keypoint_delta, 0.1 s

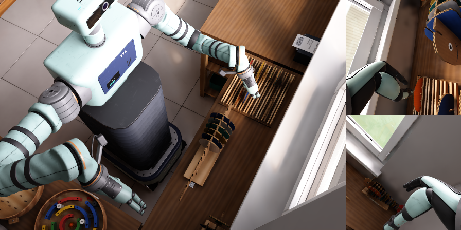R -168 813 141, 0 100 0, 82 0 -58, 81, tips 13 -10 103, 18 89 104, 3 90 105. L 249 1184 611, 29 95 13, -43 1 90, 5, tips 13 -27 104, 13 -52 106, 6 -37 62. Base. Camera 2091, -6 91 41, 100 7 0

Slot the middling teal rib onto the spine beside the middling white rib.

R500500500500500500500500500 L532506522488501512500501508t500500500i500500500m500500500 B500500500
